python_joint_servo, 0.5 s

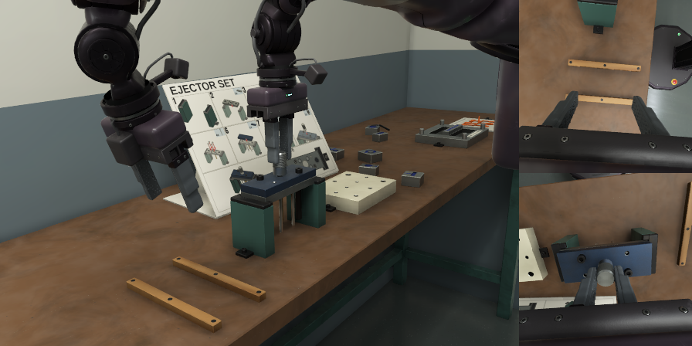R joints 110 8 -110 82 -76 21 164, 508 -4 157, 0 0 -100, 2 100 0, 23. L joints 110 63 -109 101 -74 24 -140, 482 264 163, 0 -34 -94, -100 0 0, 75. Torso joints 749. Base. Camera -15 655 375, 63 -72 -29, -76 -65 -4
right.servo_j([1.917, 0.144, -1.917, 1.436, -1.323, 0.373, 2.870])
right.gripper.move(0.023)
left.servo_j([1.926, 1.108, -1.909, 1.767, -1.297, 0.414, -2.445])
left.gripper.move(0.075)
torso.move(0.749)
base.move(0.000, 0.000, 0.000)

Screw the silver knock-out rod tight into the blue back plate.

right.servo_j([1.916, 0.142, -1.918, 1.434, -1.322, 0.373, 2.871])
right.gripper.move(0.038)
